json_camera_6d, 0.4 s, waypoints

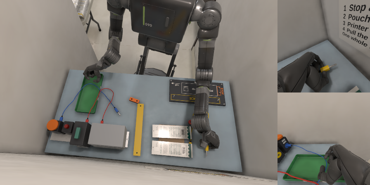R -289 -68 973, -22 83 52, -92 -35 16, 13, tips 17 27 107, 17 67 108, 7 43 74, -10 40 66, -22 40 59. L 381 310 895, -9 69 72, -98 -19 6, 3, tips 18 -34 106, 18 -58 108, 6 -45 62, -10 -43 56, -22 -42 51. Base. Camera 971, -1 -39 -92
{"right": {"position": [-0.289, -0.068, 0.973], "rotation": [-0.310, 0.445, -0.840, -0.924, -0.347, 0.157], "gripper": 0.013, "thumb": [0.017, 0.027, 0.107], "index": [0.017, 0.067, 0.108], "middle": [0.007, 0.043, 0.074], "ring": [-0.010, 0.040, 0.066], "little": [-0.022, 0.040, 0.059]}, "left": {"position": [0.381, 0.310, 0.895], "rotation": [-0.178, 0.701, -0.691, -0.980, -0.189, 0.060], "gripper": 0.003, "thumb": [0.018, -0.034, 0.106], "index": [0.018, -0.058, 0.108], "middle": [0.006, -0.045, 0.062], "ring": [-0.010, -0.043, 0.056], "little": [-0.022, -0.042, 0.051]}, "base": [0.000, 0.000, 0.000]}

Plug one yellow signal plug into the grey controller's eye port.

{"right": {"position": [-0.289, -0.068, 0.973], "rotation": [-0.310, 0.445, -0.840, -0.924, -0.347, 0.157], "gripper": 0.013, "thumb": [0.017, 0.028, 0.106], "index": [0.017, 0.067, 0.108], "middle": [0.007, 0.043, 0.074], "ring": [-0.010, 0.040, 0.066], "little": [-0.021, 0.040, 0.059]}, "left": {"position": [0.394, 0.204, 0.769], "rotation": [0.079, 0.662, -0.745, -0.965, -0.135, -0.223], "gripper": 0.000, "thumb": [0.019, -0.042, 0.102], "index": [0.020, -0.049, 0.103], "middle": [0.006, -0.044, 0.063], "ring": [-0.010, -0.043, 0.056], "little": [-0.022, -0.042, 0.051]}, "base": [0.000, 0.000, 0.000]}
